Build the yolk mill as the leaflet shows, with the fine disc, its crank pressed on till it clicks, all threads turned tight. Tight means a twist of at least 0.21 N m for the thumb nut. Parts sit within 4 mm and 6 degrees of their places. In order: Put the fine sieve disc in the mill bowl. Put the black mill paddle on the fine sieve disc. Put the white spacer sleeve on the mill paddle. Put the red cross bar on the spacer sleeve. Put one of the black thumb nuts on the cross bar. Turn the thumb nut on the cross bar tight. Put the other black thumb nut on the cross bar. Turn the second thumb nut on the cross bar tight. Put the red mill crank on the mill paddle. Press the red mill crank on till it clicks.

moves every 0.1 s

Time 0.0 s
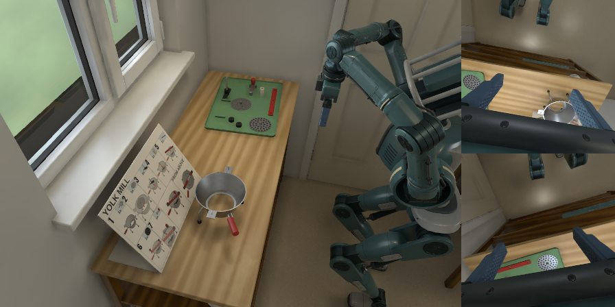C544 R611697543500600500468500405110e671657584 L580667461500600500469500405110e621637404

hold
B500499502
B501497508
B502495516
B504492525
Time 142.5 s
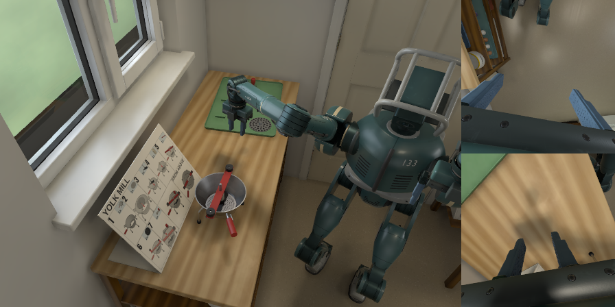C544 R514725510500600499579499439044e553660446 L629667365500600500582500443110e696637387

hold
hold
hold
B499499500
B494495500
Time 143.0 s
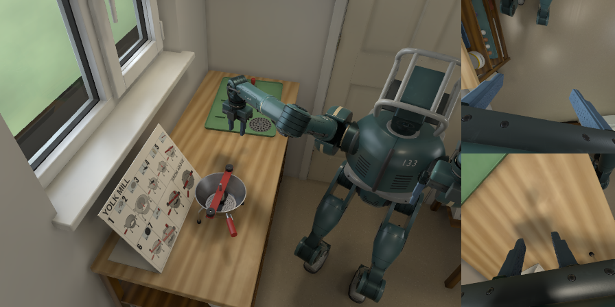C544 R514725510500600500579500439044e553660446 L629667365500600500582500443110e696637387

B484487500
B474479501
B467473501
B465471501
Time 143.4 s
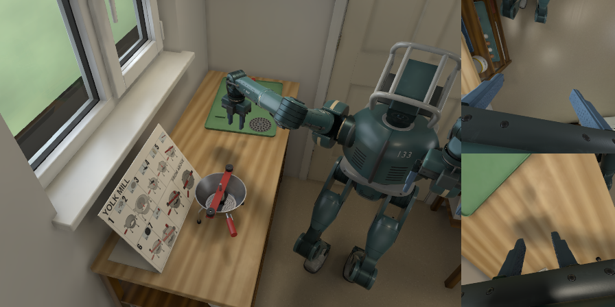C544 R513725522500600500579500439044e552660458 L628667377500600500582500443110e695637399

B468473500
B474478500
B485487500
hold
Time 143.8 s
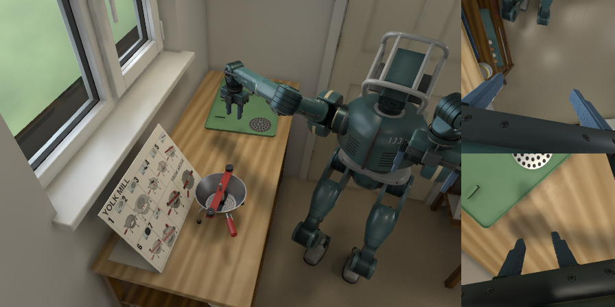C544 R512725537500600499579499439044e551660472 L627667392500600500582500443110e694637414

hold
hold
hold
hold
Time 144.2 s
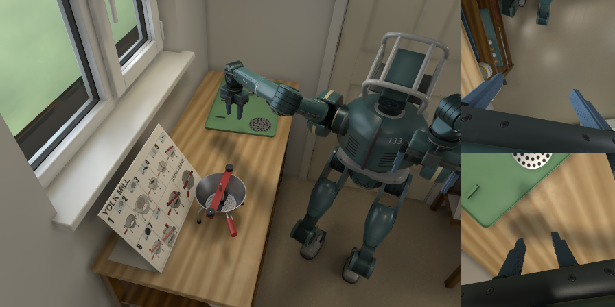C544 R512725536500600499580500439044e551660472 L627667391500600500582500443110e694637413

hold
R502500508500499500500
R505501520500497500500
R509502538500495500500
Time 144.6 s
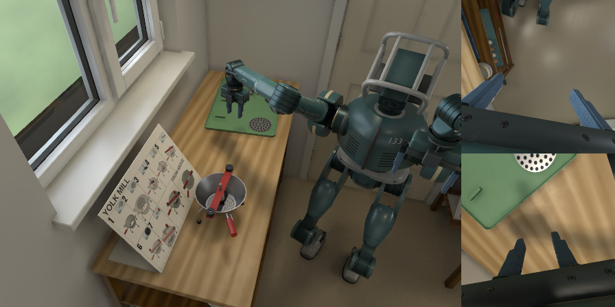C544 R513725538500600500580500440044e550659474 L627667391500600500582500443110e694637413

R512502552500493500500
R514502561500492500500e482485549
R516503564500491500500e484486555
R516503566501491500500e486490557
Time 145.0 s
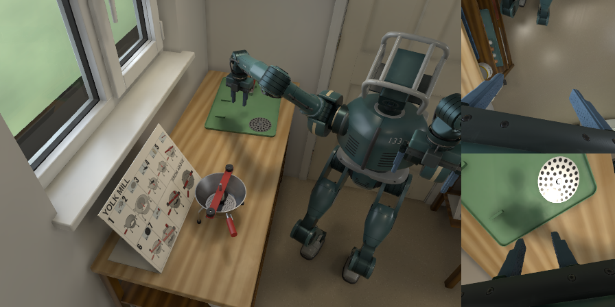C544 R519726563500600499587499450044e543654494 L627667391500600500582500443110e694637413

R516503567501491500500e488494559
R516503567501491500500e492497560
R516503567501491500500e496501561
R516503566501491500500e495508559
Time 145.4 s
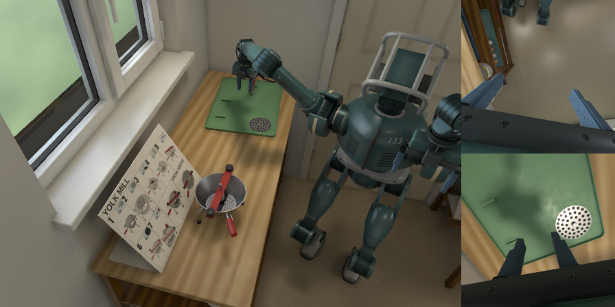C544 R527728591500600499593500462044e539652519 L627667391500600500582500443110e694637413

R516503566501491500500e488524555
R516504567501491500500e483539554
R515507565501491500500e484550554
R513521556501492500500e486557550
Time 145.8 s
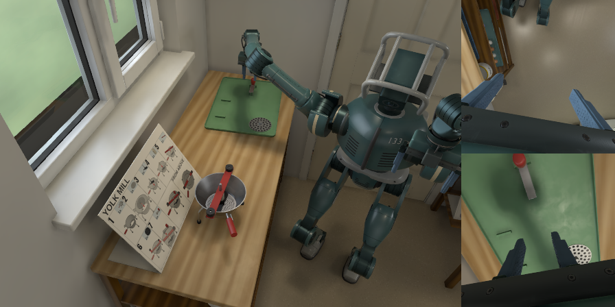C544 R533730614500600499596499473044e534666543 L627667391500600500582500443110e694637413

R510537544501494500500e489562541
R505544527501496501500e493549526
R502542513
R500530503
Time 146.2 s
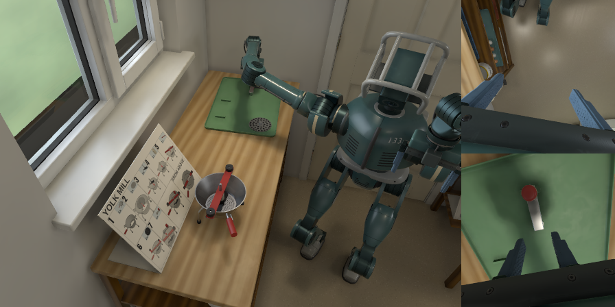C544 R537747630500600500598500481044e531686555 L627667391500600500582500443110e694637413

R500520500
R499509500
hold
hold
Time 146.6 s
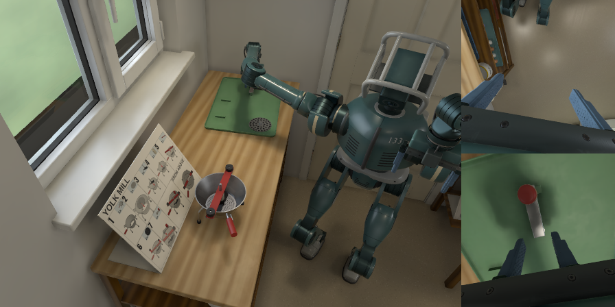C544 R537752630500600500598500481044e531687555 L627667391500600500582500443110e694637413

R500499500
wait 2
R501507502500501500500
R501514503500502500500
R501520503499502500500e499516503
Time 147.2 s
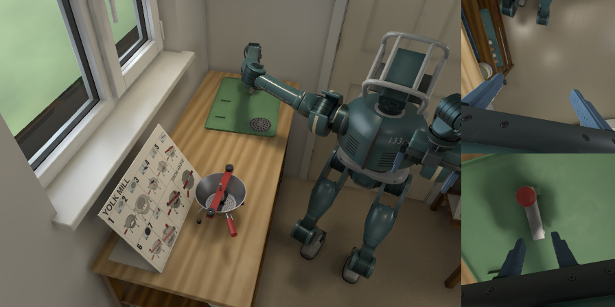C544 R537755631500600500598500479044e531688556 L627667391500600500582500443110e694637413

R501521502500502500460
R501518501500501500460
R500513500500500500463
R500507500
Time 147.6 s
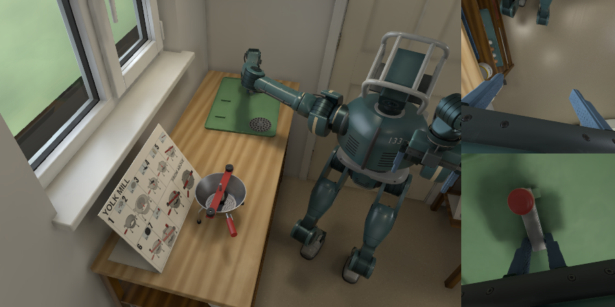C544 R537762631500600500598500478024e531693557 L627667391500600500582500443110e694637413

R500505500
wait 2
R500496500
R499485498
R498464492
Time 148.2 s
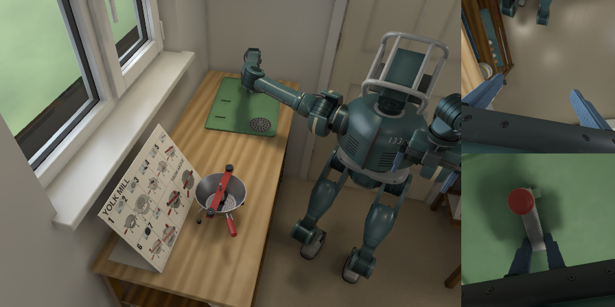C544 R537760631500600500598500478023e531692557 L627667391500600500582500443110e694637413

R497450481
R494453464
R490466449500501500500
R488478438
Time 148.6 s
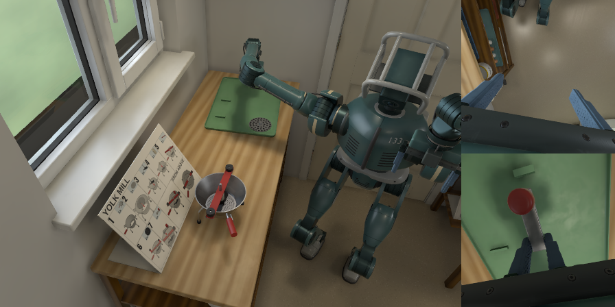C544 R534742618499600501597501477023e528678543 L627667391500600500582500443110e694637413

R488486434499501499500
R488490432
R487491433
R487491432
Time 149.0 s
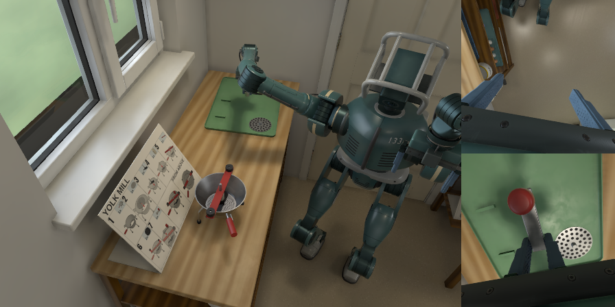C544 R529736591499600500597501476023e527669516 L627667391500600500582500443110e694637413

R488490432499501499500
R488490433
R487490433499501500500
R487490433
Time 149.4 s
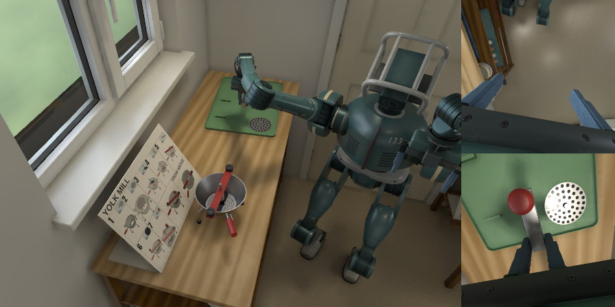C544 R523732563500600500597500475023e533669488 L627667391500600500582500443110e694637413

R488490432500501500500
R488490432
R487490432499501500500
R487489433
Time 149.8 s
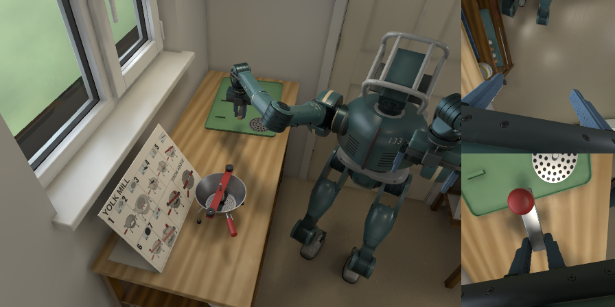C544 R518727536500600501597500474023e546674465 L627667391500600500582500443110e694637413

R487489433499501500500e538511465
R487489433e537510470
R487489433499501500500e534511475
R487489432e531510480
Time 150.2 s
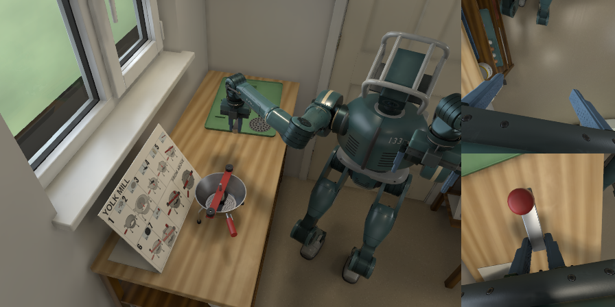C544 R512722508500600500596500473023e561679452 L627667391500600500582500443110e694637413

R487490433499502501500e527509485
R486489433e521507489
R487490433e516506492
R487489432e511503495
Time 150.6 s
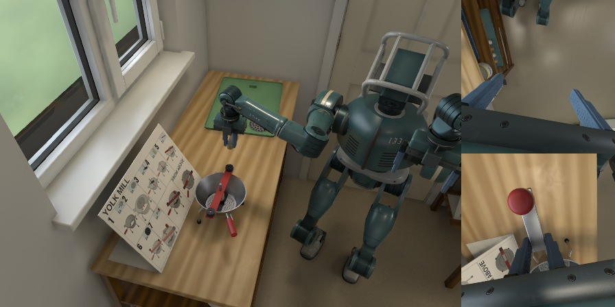C544 R506718481500600500596500471023e571682446 L627667391500600500582500443110e694637413

R487489432499501500500
R487489433
R487491436499501500500e497494503
R489493443e495488506
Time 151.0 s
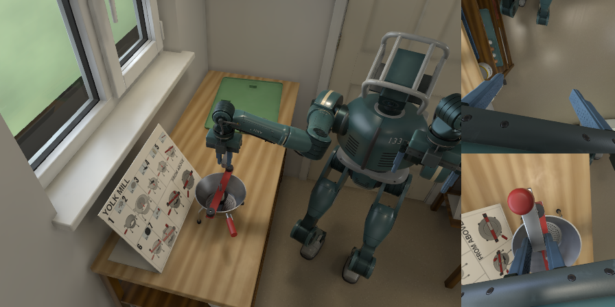C544 R501714454501600501596500470023e572683446 L627667391500600500582500443110e694637413

R491495453499501501500
R494502472
R496508487
R498507497
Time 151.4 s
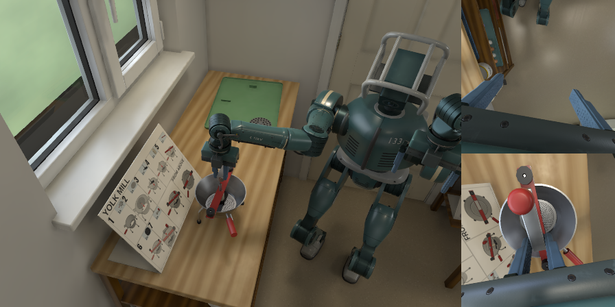C544 R498714441500600500595500470023e570682447 L627667391500600500582500443110e694637413

hold
hold
R499504500
R498510500500501500500
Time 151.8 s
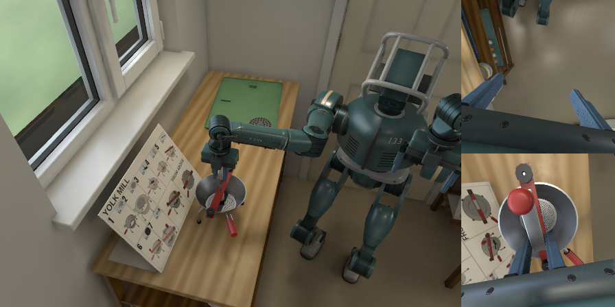C544 R498715440500600500595500470023e570682447 L627667391500600500582500443110e694637413

R498513500
R499512500500501500500
R500510500500501500500
R500509500
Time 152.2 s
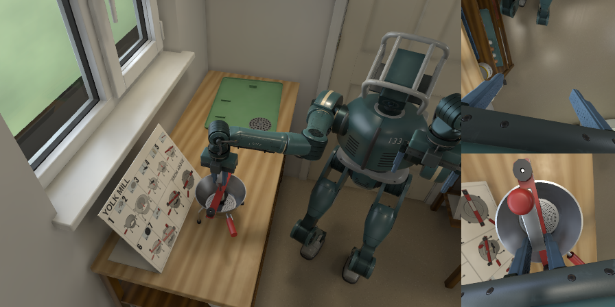C544 R497720440500600500595500468023e570684446 L627667391500600500582500443110e694637413

R500511500
R500515500
R500519500
R500521500
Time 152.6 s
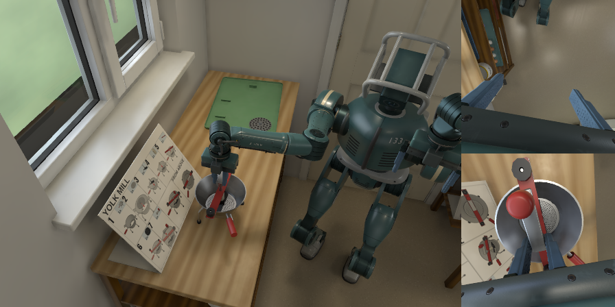C544 R497721440498600499595501468024e571685446 L628667391500600500582500443110e694637413

R500519500
R499510500
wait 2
R499503500
R498502500
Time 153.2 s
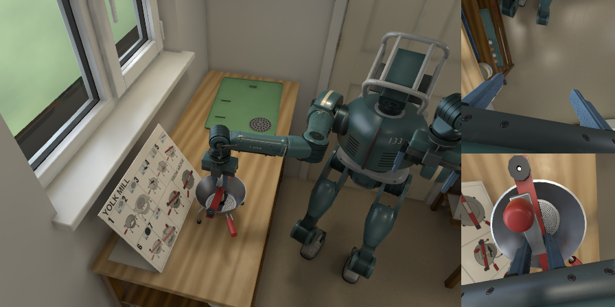C544 R498724440500600500595500468023e571687445 L627667391500600500582500443110e694637413

R497501500
R496501500
hold
R497502498
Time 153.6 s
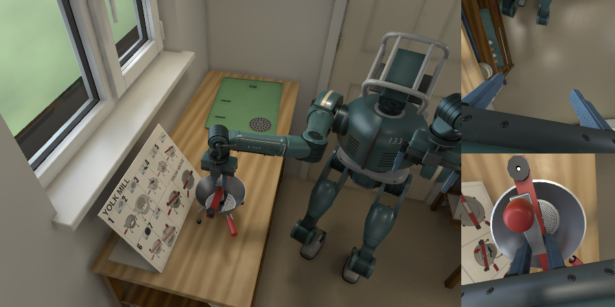C544 R497724440501600500595499468023e570686445 L627667391500600500582500443110e694637413

R498502497
R499502497
R501502497
R501502498
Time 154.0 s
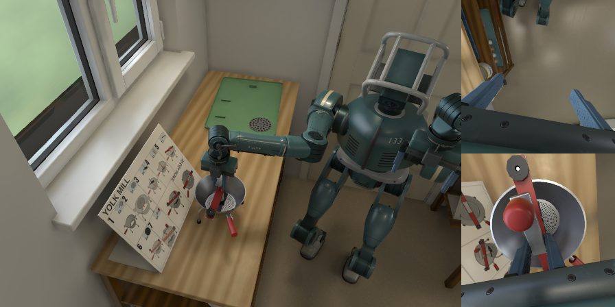C544 R497724440500600500595500468023e571687445 L627667391500600500582500443110e694637413

R502502499
R502502500
R501502500
R501501501
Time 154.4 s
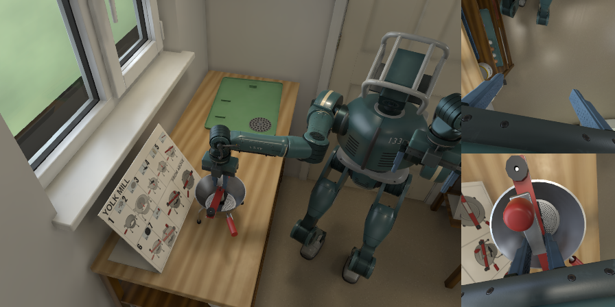C544 R498725440499600500595501468023e572687445 L627667391500600500582500443110e694637413

R500501501
R499501501
R498501501
R497501501
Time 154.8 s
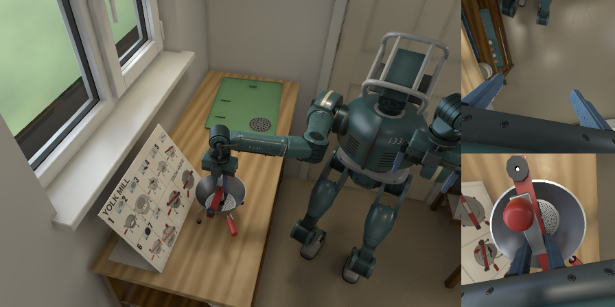C544 R497725441500600499595500468023e571687445 L627667391500600500582500443110e694637413

R497501500
R498502499
R499503499
R500504498
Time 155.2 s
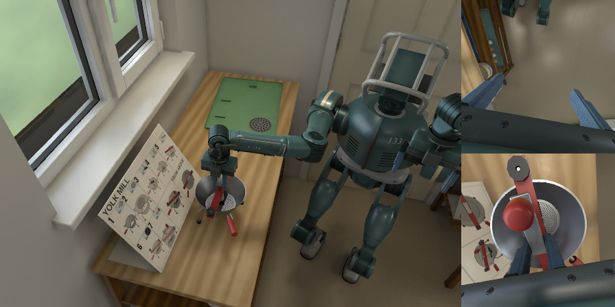C544 R497725441500600499595500468023e571687445 L627667391500600500582500443110e694637413

hold
hold
hold
R499499499
R499494499
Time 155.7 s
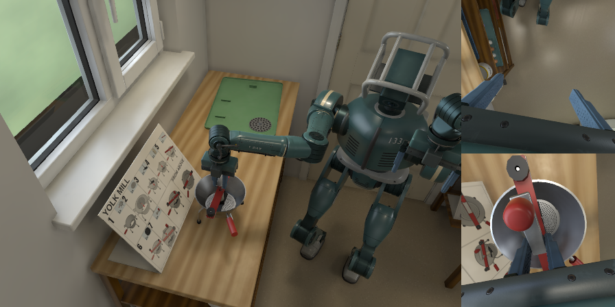C544 R497725441500600500595500468023e571687445 L627667391500600500582500443110e694637413

R499488499
R500484499
R500483500
R500484500
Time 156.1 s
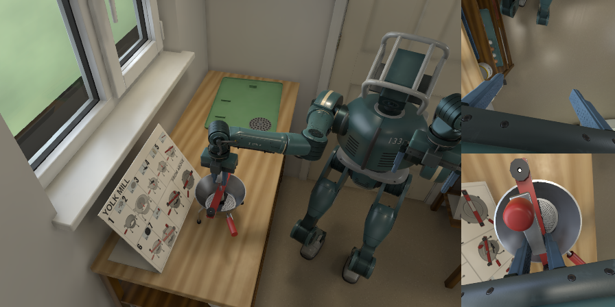C544 R497719440500600500595500468023e570684446 L627667391500600500582500443110e694637413

R500486500
R500490500
R500494500
hold
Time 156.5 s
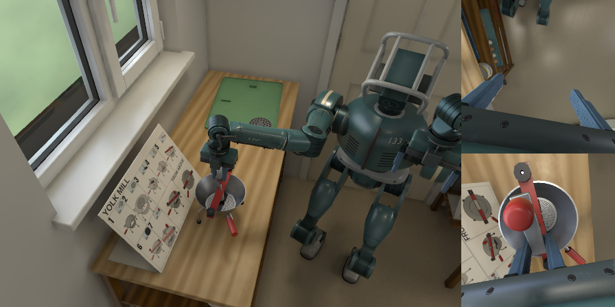C544 R497715440500600500595500468023e569682447 L627667391500600500582500443110e694637413

hold
hold
R500501500497500500500
R500501501494501501500
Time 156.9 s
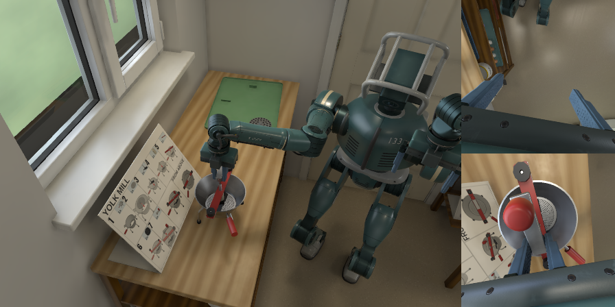C544 R497715440500600497595499468023e570682447 L627667391500600500582500443110e694637413

R501501502491502501500
R501501502490502501500
R501501501491501501500
R500501501494500501500
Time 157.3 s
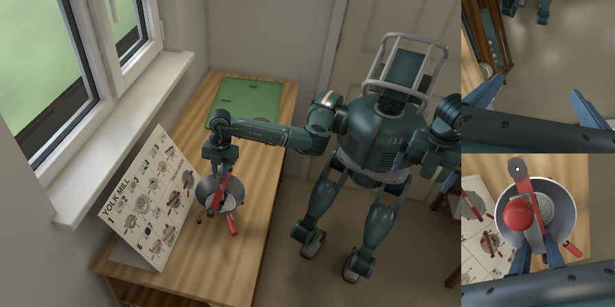C544 R498715441498599484594497466023e572681447 L627667391500600500582500443110e694637413

R500500500497500500500
R500500500
hold
hold
R500505500
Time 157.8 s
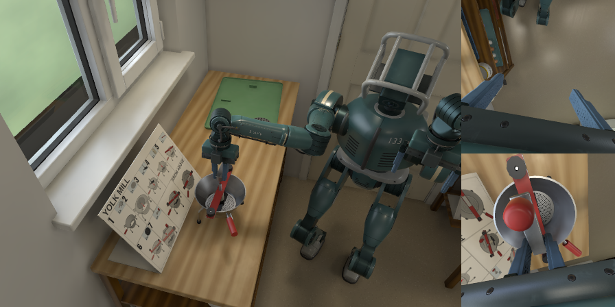C544 R498716441498598483594496466023e572680447 L627667391500600500582500443110e694637413

R500511500
R500514499
R500513499
R501511499
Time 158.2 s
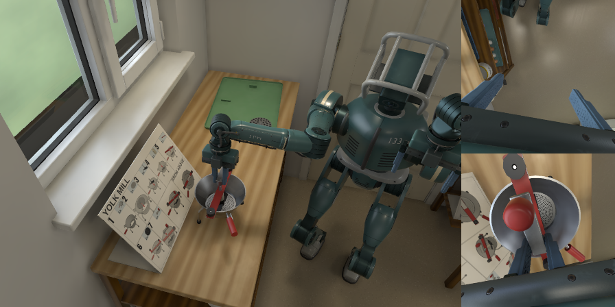C544 R498721441498598483594496466023e573683446 L627667391500600500582500443110e694637413

R501510500
R500509500
R500509500
R500509500
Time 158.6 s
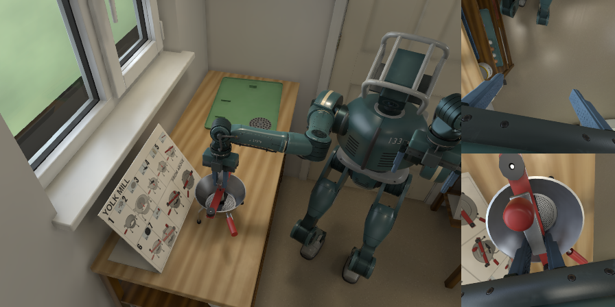C544 R498725441498598483594496466023e573685445 L627667391500600500582500443110e694637413

R500508500
R500505500
hold
hold
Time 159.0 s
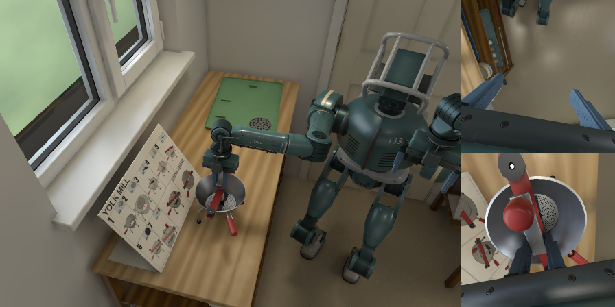C544 R497726441496598483594497466023e574685445 L627667391500600500582500443110e694637413

R501504500500500499511
hold
hold
hold
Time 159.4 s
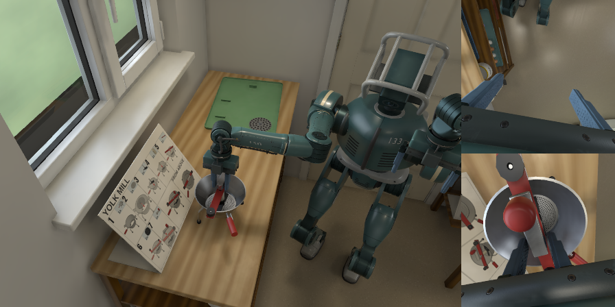C544 R498727441497598483594497466034e574686444 L627667391500600500582500443110e694637413

R500497500501500499500
R500493500504500499500
R499488500508500499500
R500484500510500499500
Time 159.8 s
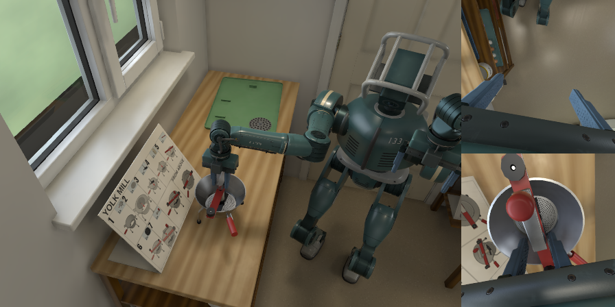C544 R498724441499600490594498466034e573685445 L627667391500600500582500443110e694637413

R500484501510500499500
R500487501508500499500
R500493500
R500497500502500500500
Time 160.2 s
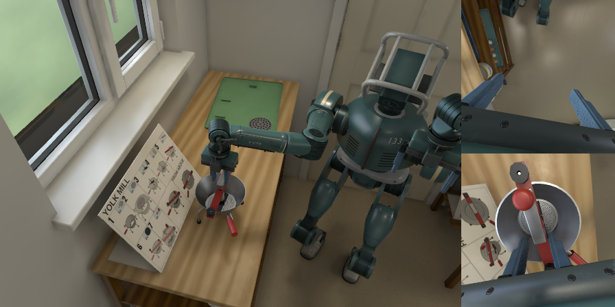C544 R498719441500600499594500466034e570684446 L627667391500600500582500443110e694637413

hold
hold
R500501500500500500466
hold
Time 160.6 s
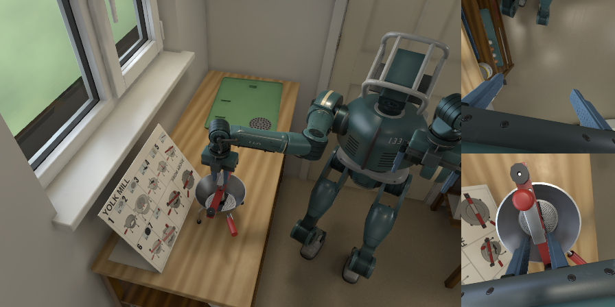C544 R498719441500600500594500466024e571684446 L627667391500600500582500443110e694637413

hold
hold
hold
hold
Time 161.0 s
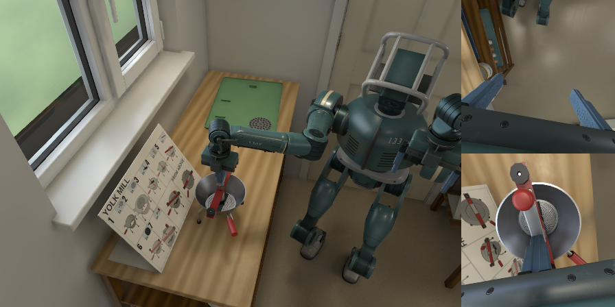C544 R498719441500600500594500466000e571684446 L627667391500600500582500443110e694637413

R500501500
R500504500
R500507500
R500508500
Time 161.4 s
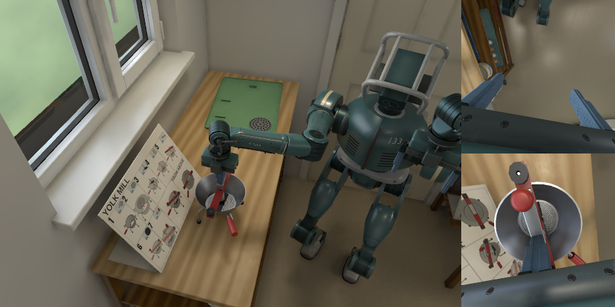C544 R498721441500600500594500466000e571685446 L627667391500600500582500443110e694637413

R500506500
hold
hold
R500507500
R500510500
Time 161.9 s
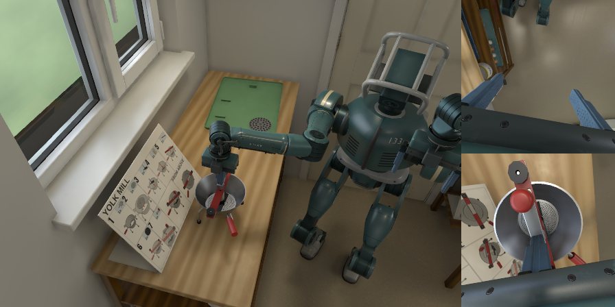C544 R498721441499600500594501466000e571685445 L627667391500600500582500443110e694637413

R500514500500500499500
R500517500e502505498
R500520500e502505498
R500522500
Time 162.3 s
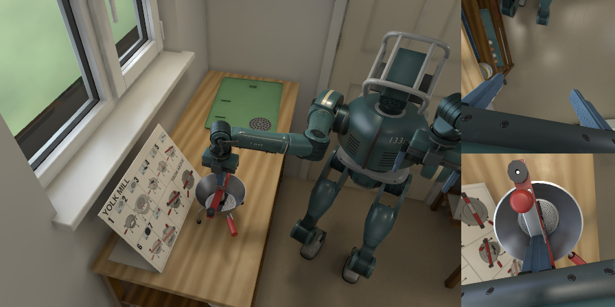C544 R498721441498600499594501466000e571685445 L628667391500600500582500443110e694637413

hold
hold
R500515500
R500507500
R500501500
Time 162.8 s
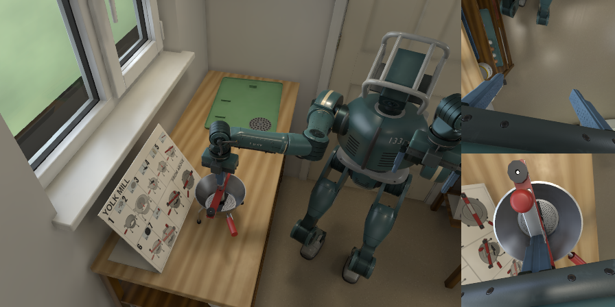C544 R498721441499600499594500466000e571685446 L627667391500600500582500443110e694637413

R500496500501500499536
R500495500
hold
hold
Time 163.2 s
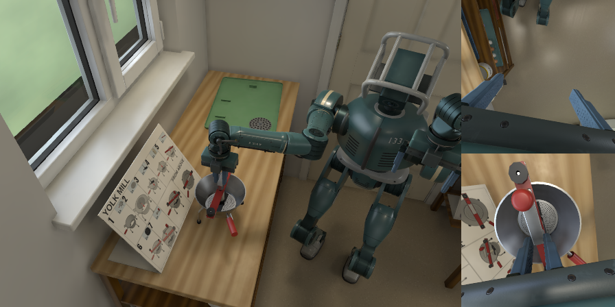C544 R498720441500600500594500466023e571684446 L627667391500600500582500443110e694637413

hold
hold
R500501500
R500507500
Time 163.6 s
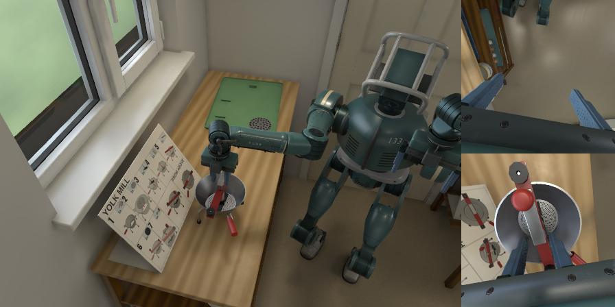C544 R498720441500600500594500466036e571684446 L627667391500600500582500443110e694637413

R500513500
R500515500
R500513500
R500508500
